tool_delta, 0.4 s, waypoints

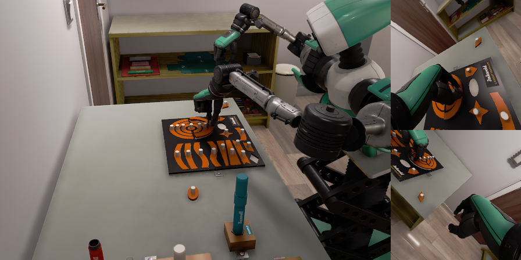R 116 435 1314, 0 100 0, -92 0 -40, 15, tips 15 25 124, 15 68 125, 6 44 74, -9 40 65, -21 39 59. L 51 515 1000, -3 100 0, 46 1 -89, 1, tips 15 -34 124, 16 -55 126, 7 -44 65, -10 -41 58, -22 -40 53. Base. Camera 550, 0 48 88, 100 0 0

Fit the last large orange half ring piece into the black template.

R500500500500500500501t500500500i500500500m500500500r500499500l500500500 L500500507501499501499t501491497i501509497m500500500r500500500l501501500 B500500500
